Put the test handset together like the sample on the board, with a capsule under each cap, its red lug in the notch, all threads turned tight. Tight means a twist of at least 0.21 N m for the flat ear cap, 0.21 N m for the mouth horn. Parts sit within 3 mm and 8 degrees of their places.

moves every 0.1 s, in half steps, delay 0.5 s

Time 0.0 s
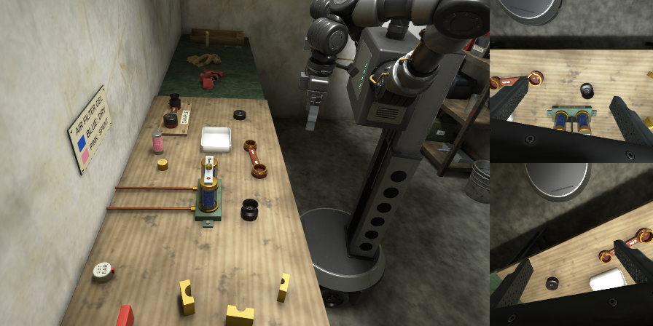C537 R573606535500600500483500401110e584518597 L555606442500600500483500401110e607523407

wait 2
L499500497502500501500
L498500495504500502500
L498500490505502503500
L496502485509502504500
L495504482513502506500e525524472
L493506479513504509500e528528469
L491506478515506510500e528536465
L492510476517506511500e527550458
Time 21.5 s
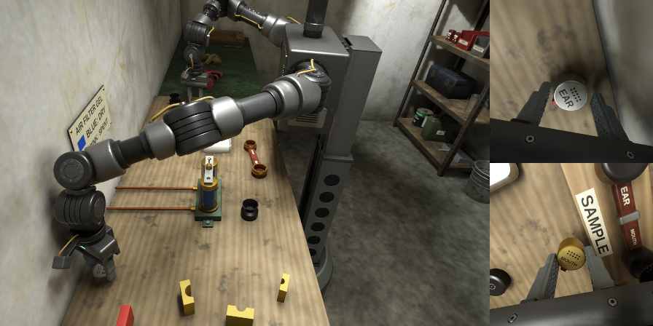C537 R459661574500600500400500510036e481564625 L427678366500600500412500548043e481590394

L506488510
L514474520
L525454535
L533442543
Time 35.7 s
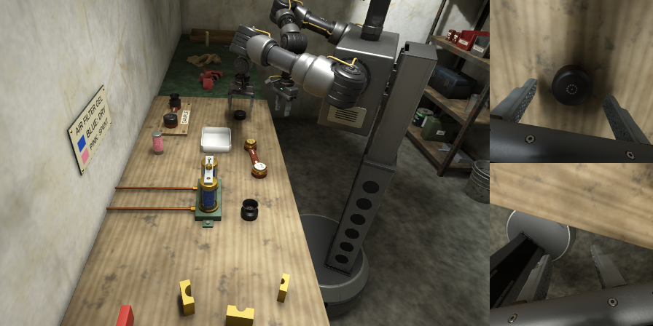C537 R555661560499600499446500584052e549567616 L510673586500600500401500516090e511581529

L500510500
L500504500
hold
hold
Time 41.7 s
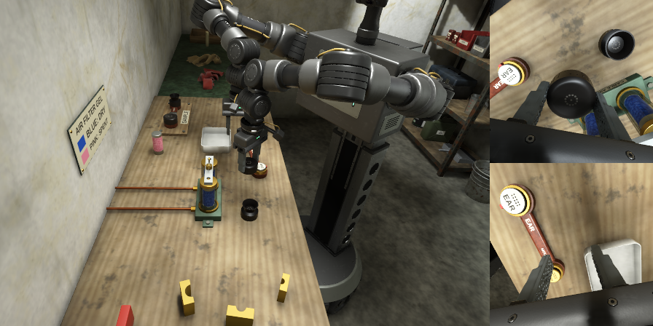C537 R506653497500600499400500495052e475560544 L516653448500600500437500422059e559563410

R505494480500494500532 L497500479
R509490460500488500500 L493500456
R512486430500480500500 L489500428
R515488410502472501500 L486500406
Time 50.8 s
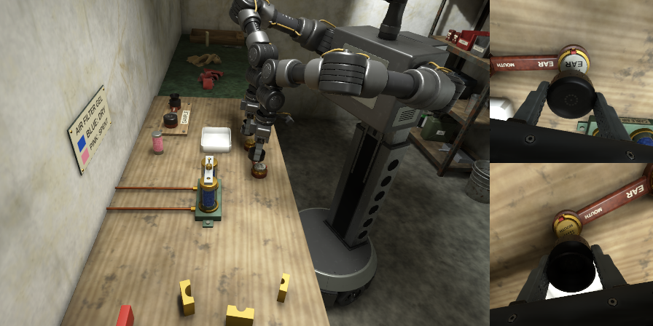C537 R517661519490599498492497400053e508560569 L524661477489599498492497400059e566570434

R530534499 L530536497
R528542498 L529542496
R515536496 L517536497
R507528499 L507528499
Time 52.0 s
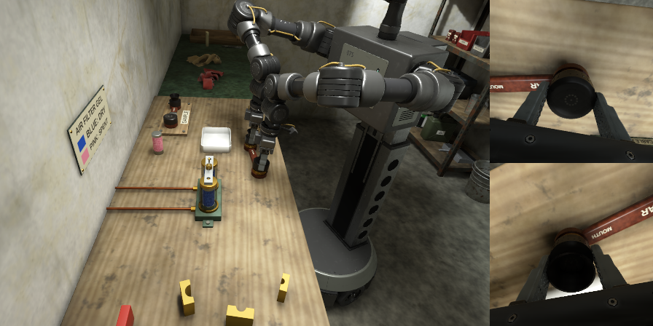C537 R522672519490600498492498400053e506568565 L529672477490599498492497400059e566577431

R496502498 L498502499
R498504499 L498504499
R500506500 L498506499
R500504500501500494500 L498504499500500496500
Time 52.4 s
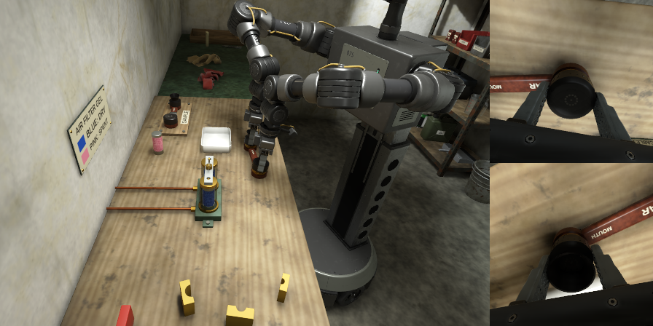C537 R521672518490600498492497400053e506569565 L529672477490599498492497400059e566578431

R500502500502500487500 L500504500501500489500
R498502499501500485500 L500502500503500486500
R500504500503500486500 L500504500503500486500
hold
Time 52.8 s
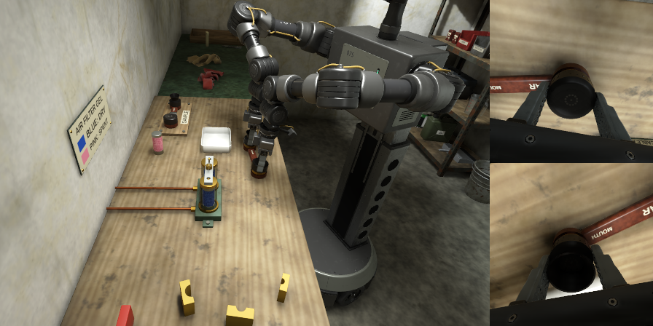C537 R521673518490600498492497400053e506569565 L528673476490599498492497400059e565578432

R500502500 L500502500
hold
hold
R500500500500546500500e499500502 L500502500500546500500e499484506
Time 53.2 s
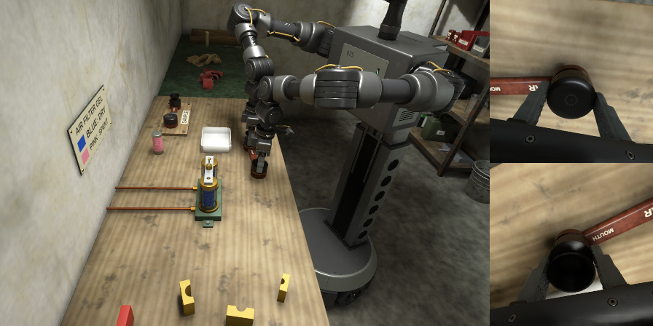C537 R521674518500600499492499400053e505571567 L528674476498600499492499400059e565579434

R500500500500594500500 L500502500500594500500
R500500500500618500500 L500502500500618500500
R500500500500620500500 L500502500500620500500e500472513
R500500500500620500500 L500502500500622500500
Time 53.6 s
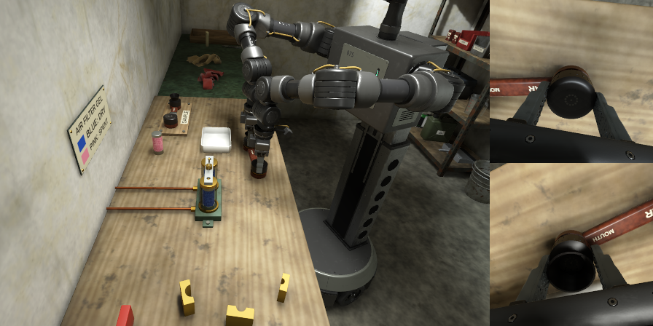C537 R521674518501600500492500400053e505571567 L528674476499600500492500400059e564580434

R500500500500622500500e497510505 L500500500500622500500
R500500500500622500500 L500500500500620500500
R500500500500622500500 L502500501500620500500
R500500500500622500500 L502500501500622500500e501484512
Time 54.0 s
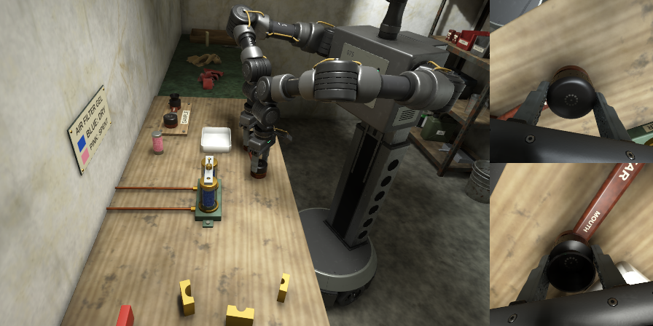C537 R521674518501600499427500431053e504574569 L528674476500600500427500431059e564574437

R500500500500620500500 L500500500500622500500e501494503
R500500500500620500500 L500500500500622500500e500500500
R500500500500620500500 L500500500500620500500e499500502
R500500500500622500500 L500502500500620500500e500500500
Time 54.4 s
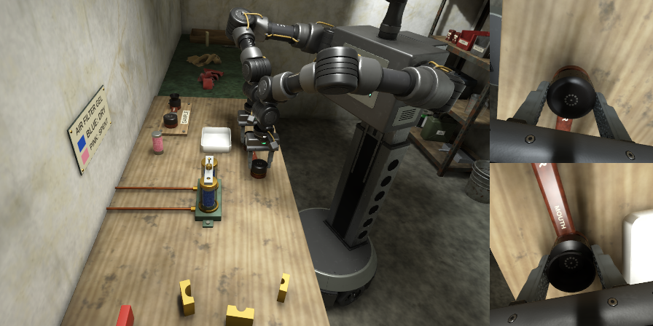C537 R521674518500600499401500511053e504577570 L528674476500600500401500510059e564569440

R500500500500620500500 L500502500500620500500e500500500
R502500501500620500500e501492494 L500502500500620500500e501502498
R502500501500620500500e502484492 L500500500500620500500e501498503
R500500500500622500500 L501500498500622500500e499500502
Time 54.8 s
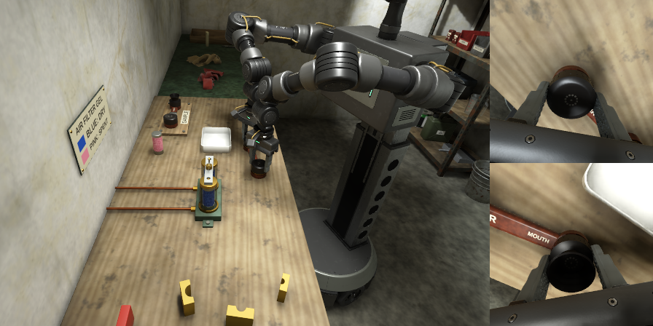C537 R521674518499600499443500582053e503579571 L528674476500600500443500582059e564568441

R500500500500620500500 L503500499500620500500e500500500
R500500500500620500500e500502500 L501500498500620500500e500500500
R500500500500622500500e502490496 L501502498500622500500e500502500
R500500500500622500500 L501502498500622500500e499502502
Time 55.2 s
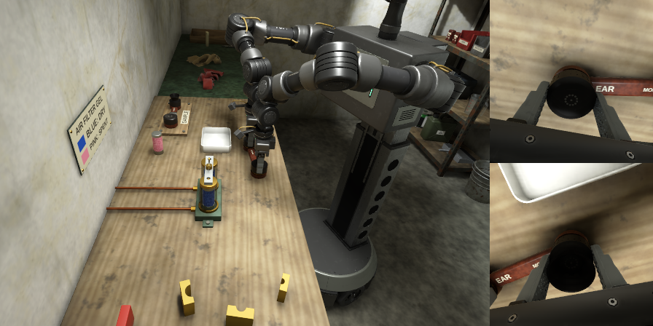C537 R521674518499600500524500597053e504579570 L528674477500600500525500597059e564568441

R500500500500622500500 L503500499498622499500e499500502
R500500500500622500500 L501500498498622499500e499504497
R499500502500612500500 L500500500500612500500
R500500500500574500500 L500500500500574500500
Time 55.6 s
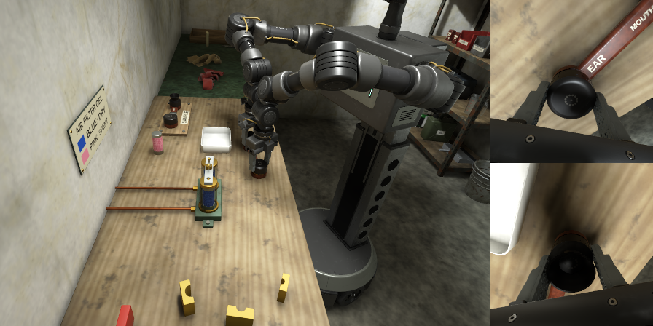C537 R521674518500600501589500546053e504579569 L528674477500600500589500545059e564568441

R500500500500530500500
hold
L501500498500500500500
hold
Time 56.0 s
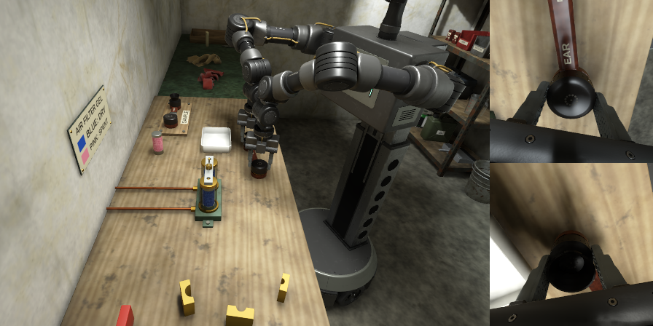C537 R521675518500600501593500464053e503581570 L528675476500600500593500464059e564568441

R500500500500500500511 L501500498500500500511
hold
hold
hold
R502500501500474500500 L501500503500474500500
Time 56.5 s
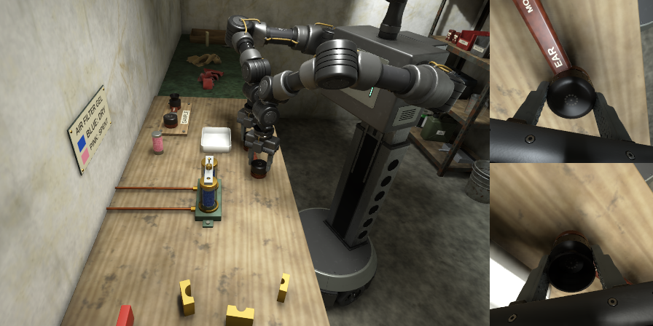C537 R521675518500600501588500452053e503582570 L528675476500600500588500452059e564567442

R502500501498428499500e502488501 L499500502500428500500
R500498500497390501500 L500500500502390501500
R500498500499376502500 L500500500502376501500
R500498500500374500500e502482496 L501498498500374500500
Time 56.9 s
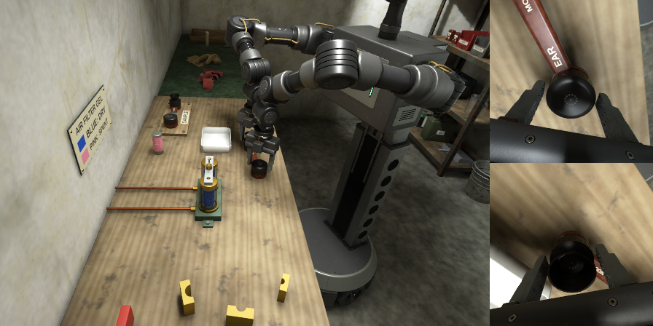C537 R521675518500600501588500452064e503582570 L528675476500600500588500452070e564567442

R500500500500374500500 L500500500500374500500
R500500500500376500500 L499500502500376500500
R502502501500374500500 L500502500500376500500
R500500500500374500500e504480493 L500500500500374500500
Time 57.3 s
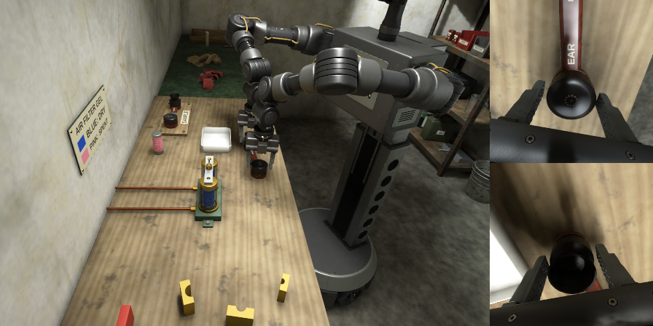C537 R521674518500600500599500515064e503580570 L528675476500600500599500516070e564572438

R500498500500376500500 L500500500500376500500e500516496
R500498500500376500500 L500500500500376500500e499502502
R502500501500376500500 L500498500500376500500e500496500
R500500500500376500500 L500498500500376500500e499504502
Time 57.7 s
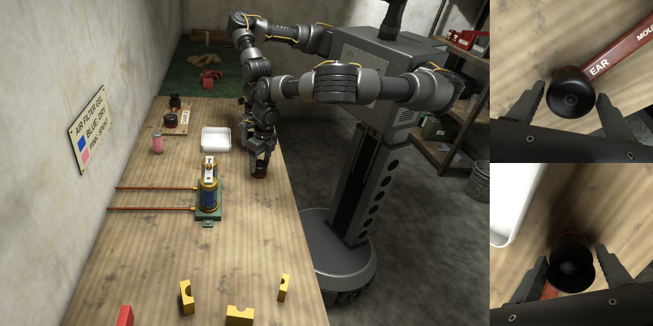C537 R521675518500600500550500587064e504577569 L528675476500600500550500587070e564579435

R500500500500374500500 L502500501500374500500e500502500
R500500500500376500500 L501500498500376500500e500502500
R500498500500374500500 L500500500500374500500e500496500
R500500500500374500500 L500500500500374500500e500502500
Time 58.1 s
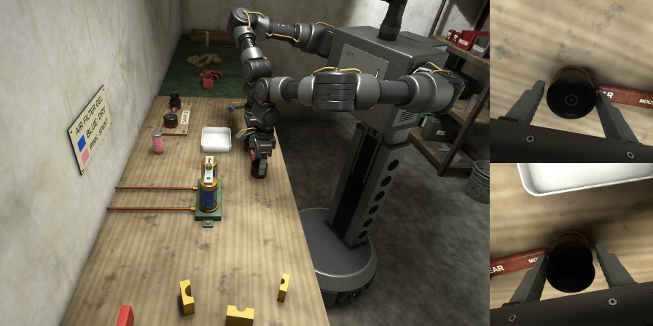C537 R521674518500600500465500594064e505573568 L528674476500600500465500594070e564581434

R500500500500376500500 L502500501500376500500e500498500
R500500500500376500500 L500500500500376500500e500500500
R500498500500374500500 L500498500500374500500e500498500
R502500501500374500500e497504505 L502500501500374500500e500504500
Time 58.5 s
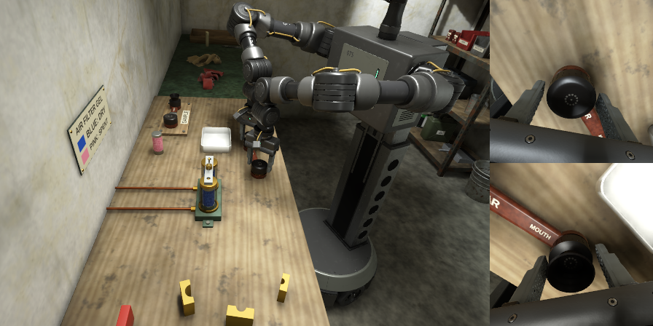C537 R521675518500600500405500532064e506569566 L528675476500600500405500532070e564581434

R500498500498376499500 L502498501500376500500e500498500
R500500500500400500500 L500500500500400500500
R500500500500446500500 L500500500500446500500
R501500498
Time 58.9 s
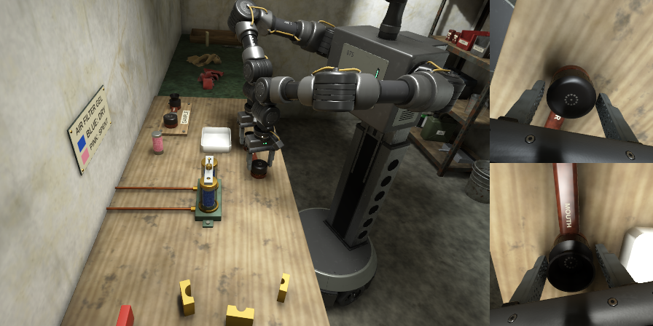C537 R521675518500600500415500447064e507566564 L528675476500600500415500447070e564581434

hold
L500500500
R500500500500502500486 L499500502500502500486
hold
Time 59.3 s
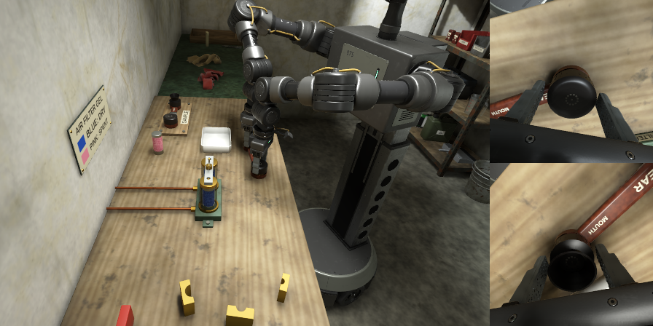C537 R521675518500600500467500406064e507567564 L528675477500600500467500406070e564582434

hold
hold
R500500500500508500500 L500500500500508500500
R500500500500548500500 L500500500500548500500e500484504
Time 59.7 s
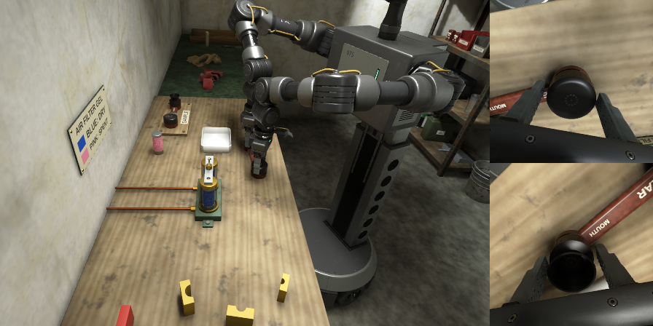C537 R521675518500600500467500406064e507567565 L528675476500600500467500406070e564582434

R500500500500594500495 L500500500500594500495
R500500500500620500500 L500500500500620500500
R500500500500624500500 L500500500500624500500e499466515
R500500500500626500500 L500500500500626500500
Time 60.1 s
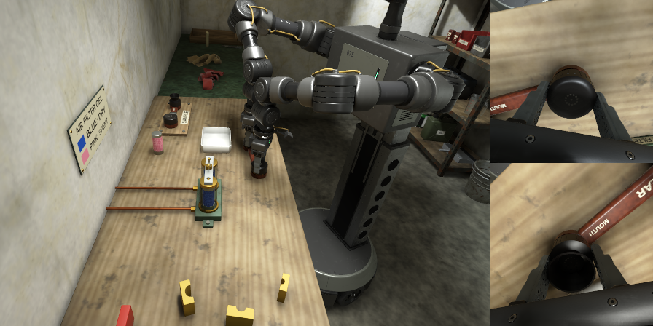C537 R521675518500600500465500406053e507567565 L528675476500600500465500406059e564582434

R500500500500626500500 L502500501500626500500
R500500500500626500500 L502500501500626500500
R500500500500626500500e497512505 L500500500500626500500e498470521
R500500500500624500500 L500500500500624500500
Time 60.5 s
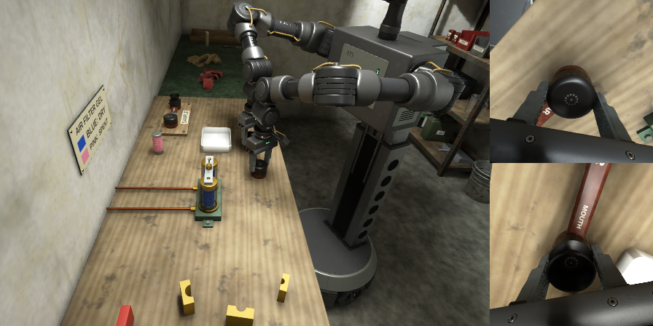C537 R521675518500600500411500455053e506570566 L528675476500600500411500455059e564576436

R500500500500624500500 L500500500500624500500e500482513
R500500500500628500500 L502500501498626499500e500500500
R500500500500626500500 L500500500500626500500
R500500500500624500500 L501500498500624500500e500500500
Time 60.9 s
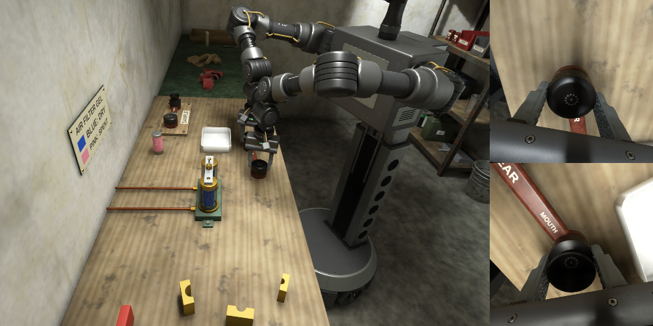C537 R521675518500600500409500541053e505574568 L528675476500600500409500541059e564570439

R502500501500626500500 L501500498499626502500e500502500
R502500501500626500500e498510504 L500500500500626500500e500500500
R502500501500626500500 L501500498500626500500e499500502
R500500500500626500500 L501500498499626502500e500500500
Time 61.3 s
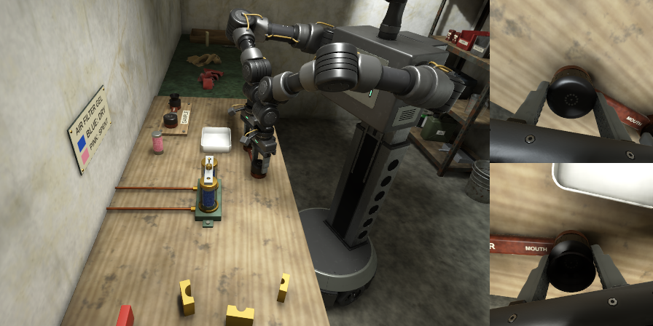C537 R520675518500600500474500596053e504577569 L528675476500600501473499596059e564568441

R500500500500626500500 L501500498500626500500e500500500
R499500502500626500500e500494500 L501500498500626500500e500500500
R499500502500626500500 L500500500500626500500e500500500
R500500500500626500500e499500502 L501500498500626500500e500500500
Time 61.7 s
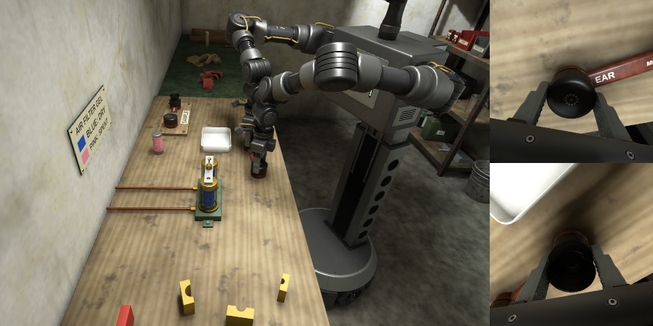C537 R521675518500600500558500581053e503580570 L528675477500600500558499581059e564568441

R502500501500618500500 L501500498500618500500
R502500501500576500500 L501500498500576500500
R499500502500532500500
R499500502
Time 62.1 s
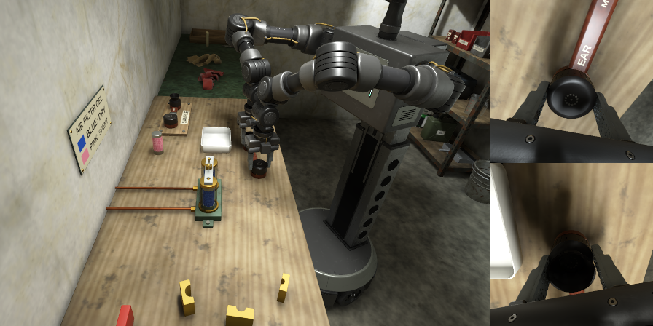C537 R520675518500600500600500507053e503580570 L528675477500600500600500507059e564568441

hold
hold
R499500502500500500511 L501500498500500500511
hold
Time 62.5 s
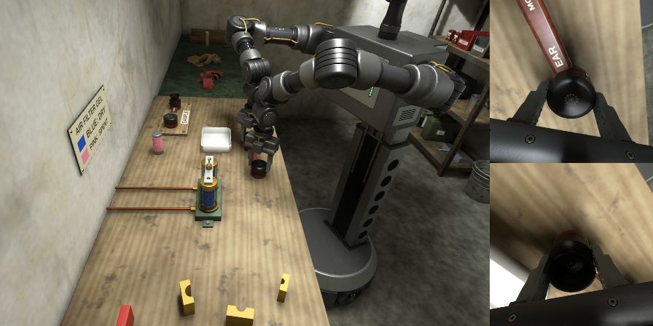C537 R521675518500600500588500452053e503582571 L528675476500600500588500452059e564567443

hold
R500500500500498500500
R501498498500472500500 L501500503500472500500
R501498498500426500500 L501500503500426500500
R500500500500390500500e503482495 L500500500500390500500
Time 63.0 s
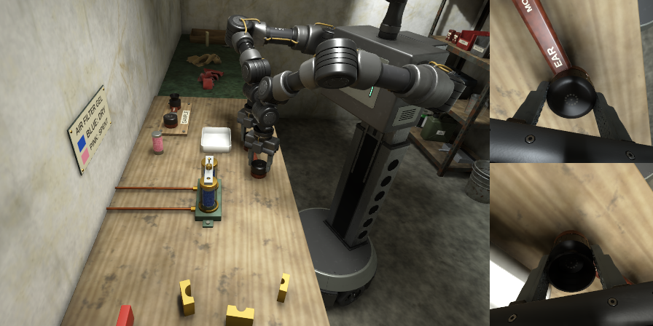C537 R521675518500600500587500451063e503582571 L528675476501600500588499452066e564567443

R500500500500376500500 L499500497500376500500
R501500498500374500500 L500500500499374502500
R503498499500376500500 L500498500499376502500
R502500501500374500500e503480495 L502500501500376500500
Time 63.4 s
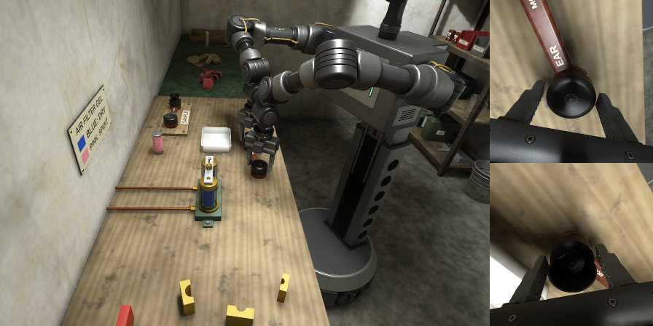C537 R521675518500600500596500472064e503581571 L528675477501600500596499473070e564568441

R501500503500374500500 L500500500500376500500
R500500500500376500500 L500500500500374500500
R501500498500376500500e503482495 L500500500500374500500
R500500500500374500500 L500500500500376500500e500510496
